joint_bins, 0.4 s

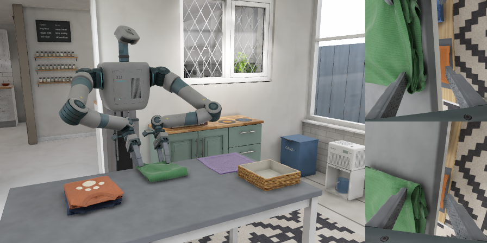R joints 74 21 -125 133 -165 92 42, 473 -66 3, 62 8 -78, -78 11 -61, 75. L joints 60 30 -108 132 9 -92 19, 478 75 -5, 62 -10 -78, -78 -3 -62, 75. Torso joints 712. Base. Camera 1855 -527 517, -87 45 -19, 46 89 -1

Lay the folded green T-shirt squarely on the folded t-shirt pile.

131 125 122 126 128 125 134 150 128 128 128 127 128 128 128 149 129 128 128 128
